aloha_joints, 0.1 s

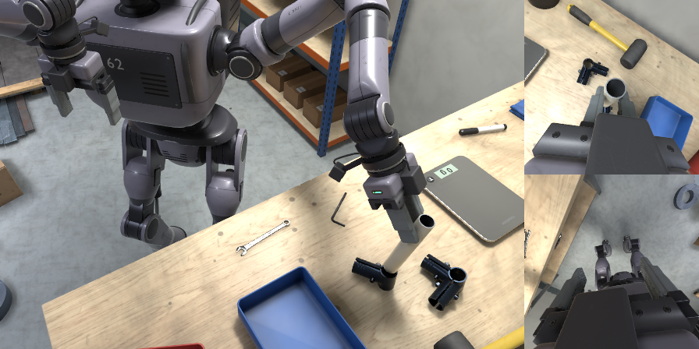R joints 126 6 -89 87 -54 96 -97, 341 18 256, 0 0 -100, 0 -100 0, 94. L joints -5 131 -16 94 -85 53 -103, 415 639 184, 28 53 -80, 91 -41 5, 27. Torso joints 366. Camera 868 489 749, -66 -16 -73, -24 97 0
[-0.085, 2.294, -0.280, 1.649, -1.483, 0.930, -1.791, 0.29, 2.198, 0.109, -1.549, 1.519, -0.949, 1.681, -1.689, 1.00, 0.366]

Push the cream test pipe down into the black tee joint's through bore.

[-0.105, 2.295, -0.269, 1.650, -1.484, 0.931, -1.781, 0.00, 2.198, 0.110, -1.549, 1.519, -0.950, 1.681, -1.689, 1.00, 0.366]
